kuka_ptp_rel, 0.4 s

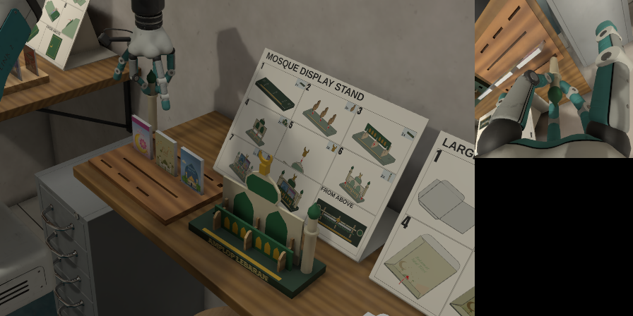R joints -29 50 64 0 65 30, 657 334 160, 0 0 -100, 100 -1 0, 12, tips 0 -13 147, 94 -31 143, 9 13 147, -8 11 147, -95 -31 143. Torso joints 702. Base. Camera -108 -725 811, 59 59 -54, 73 -69 4

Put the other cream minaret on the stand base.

PTP_REL {A1 4.83, A2 -8.64, A3 10.17, A4 0.00, A5 -1.60, A6 -5.49}
GRIP(0.0)
SET_index({index_x -4.1, index_y 1.1, index_z 2.1})
